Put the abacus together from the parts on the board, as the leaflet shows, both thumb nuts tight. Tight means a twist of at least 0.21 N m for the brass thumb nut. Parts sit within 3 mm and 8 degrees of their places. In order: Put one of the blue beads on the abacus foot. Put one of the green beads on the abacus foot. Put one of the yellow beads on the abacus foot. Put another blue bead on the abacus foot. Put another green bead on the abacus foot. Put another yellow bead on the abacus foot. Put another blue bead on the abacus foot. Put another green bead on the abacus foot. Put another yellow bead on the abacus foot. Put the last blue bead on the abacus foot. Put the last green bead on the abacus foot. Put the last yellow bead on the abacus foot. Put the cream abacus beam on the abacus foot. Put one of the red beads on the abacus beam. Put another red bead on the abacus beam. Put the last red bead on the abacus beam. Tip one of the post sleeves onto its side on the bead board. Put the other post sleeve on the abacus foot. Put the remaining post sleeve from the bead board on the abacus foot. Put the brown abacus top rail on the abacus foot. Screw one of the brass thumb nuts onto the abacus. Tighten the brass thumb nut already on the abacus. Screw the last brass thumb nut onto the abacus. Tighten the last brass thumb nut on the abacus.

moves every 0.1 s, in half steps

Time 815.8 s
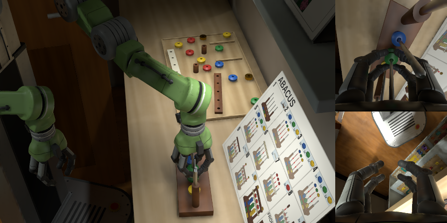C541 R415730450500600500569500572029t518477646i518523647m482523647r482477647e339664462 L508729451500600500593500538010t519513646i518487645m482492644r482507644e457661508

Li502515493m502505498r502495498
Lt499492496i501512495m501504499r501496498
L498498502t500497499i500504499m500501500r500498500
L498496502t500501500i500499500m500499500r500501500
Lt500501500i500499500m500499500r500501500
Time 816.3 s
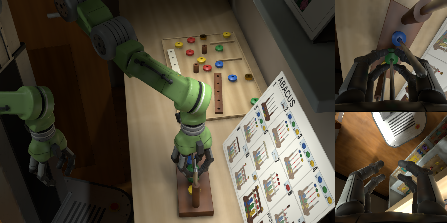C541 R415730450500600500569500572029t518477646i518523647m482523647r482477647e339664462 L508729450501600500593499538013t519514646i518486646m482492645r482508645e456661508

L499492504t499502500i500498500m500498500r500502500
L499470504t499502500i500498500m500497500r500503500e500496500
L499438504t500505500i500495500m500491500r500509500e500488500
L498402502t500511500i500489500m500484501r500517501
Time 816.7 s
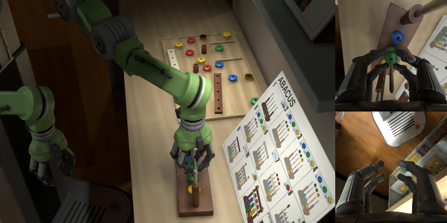C541 R415730450500600500569500572029t518477646i518523647m482523647r482477647e339664462 L508723451501600500593499538020t519518646i518483646m482488645r482512645e456660509

L499380506m500485501r500517501
L500380526500502502500t500504500i500495500m500491501r500509501
L504394553i500499501m500497501
L508438590502506502500m500500501
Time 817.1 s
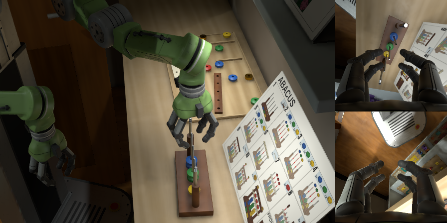C541 R415730450500600500569500572029t518477646i518523647m482523647r482477647e339663462 L508700456501600499593499537036t519526646i518474646m482474646r482526646e456652512

L513480620502508502500
L513510636502508502500
L513518638502506502500
L513526636502508500500
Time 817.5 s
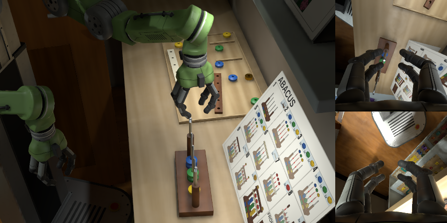C541 R415730451500600500569500572029t518477646i518523647m482523647r482477647e339663462 L511699481500600499595500532036t519526646i518474647m482474647r482526646e451656526

L512532631502508500500
Re500500500 L512534631502508500500e475538555
L512534631502508500500e478536549
Re500502498 L511534633502508500500e481534544
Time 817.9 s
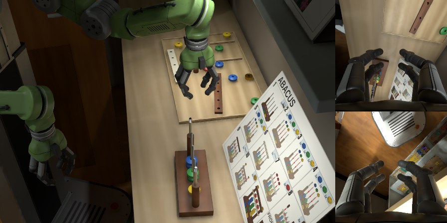C541 R415730450500600500569500572029t518477646i518523647m482523647r482477647e339664462 L513705508501600499596500526036t519526646i518474647m482474647r482526646e445663538

L511534633502506500500
L514532632502506500500
L512534631502508500500
L514534632502508500500
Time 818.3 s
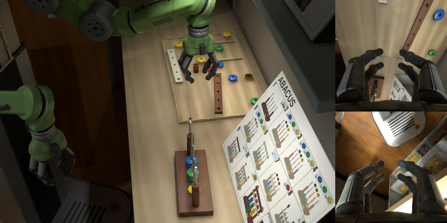C541 R415730451500600500569500572029t518477646i518523647m482523647r482477647e339664462 L516712535500600499598500521035t519526646i518474647m482474647r482526646e442669546

L512534631502508500500
L512532631502508498500
L514532632502508498500
L514532632502506498500
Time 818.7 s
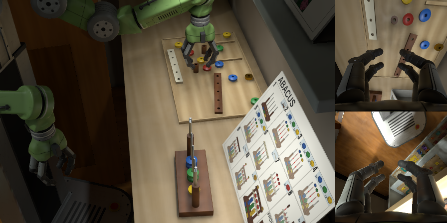C541 R415730451500600500569500572029t518477646i518523647m482523647r482477647e339664462 L518719563500600499599500516035t519526646i518474647m482474647r482526646e444673552

L512532629502506498500
L512534629502508498500
L511536621502508498500
L508546590
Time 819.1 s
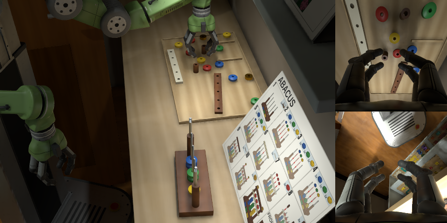C541 R415730451500600500569500572029t518477646i518523647m482523647r482477647e339664462 L521726589500600499599501510035t519526646i518474647m482474647r482526646e450675561

L504552551504502499500
L501536520
L501512504
hold
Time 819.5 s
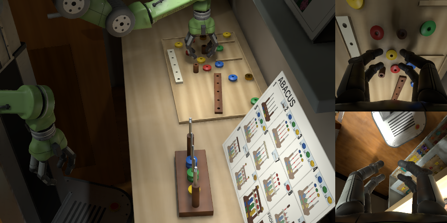C541 R415730451500600500569500572029t518477646i518523647m482523647r482477647e339664462 L521734596500600500600500510035t519526646i518474647m482474647r482526646e452676563

hold
hold
hold
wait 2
L498498498
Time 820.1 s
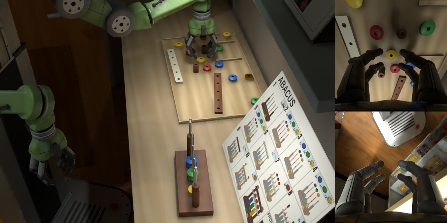C541 R415730451500600500569500572029t518477646i518523647m482523647r482477647e339664462 L521734596500600500600500510035t519526646i518474647m482474647r482526646e452676563

L499498496
hold
hold
hold
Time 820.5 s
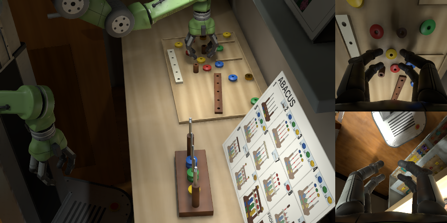C541 R415730451500600500569500572029t518477646i518523647m482523647r482477647e339664462 L521733595500600500600500510035t519526646i518474647m482474647r482526646e452677563

L500514500t500495501i500506500m500506500r500495501
L500530498t500489501i500512500m500511500r500490501
L498536498t500488500i500512500m500512500r500488500
L498532498t500497499i500505499m500504499r500496499
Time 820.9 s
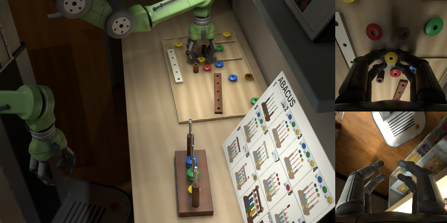C541 R415730451500600500569500572029t518477646i518523647m482523647r482477647e339664462 L521739595500600500600500510014t519515647i518485647m482485647r482516647e452678563

L498518500t500493497i500510496m500510496r500490496
L498506500t500499500i500501500m500501500r500499500
Lt500495499i500506499m500506499r500494499
Lt500492497i500512496m500511496r500489496
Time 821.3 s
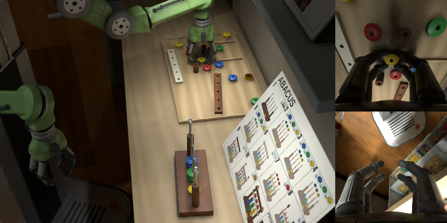C541 R415730451500600500569500572029t518477646i518523647m482523647r482477647e339664462 L521741595500600500600500510010t519513646i518488646m482487646r482514646e452678563

Lt500489495i500516493m500516493r500484493
L498498498
L498474488t499492497m500512495
L496448471r500487495
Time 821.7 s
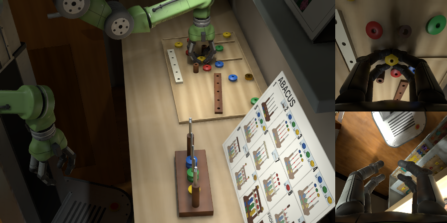C541 R415730451500600500569500572029t518477646i518523647m482523647r482477647e339664462 L521738594500600500600500510002t520509645i518491645m482491644r482512645e451678562

L494436436
L489438401498498502500
L489440381
L489442375e475490464
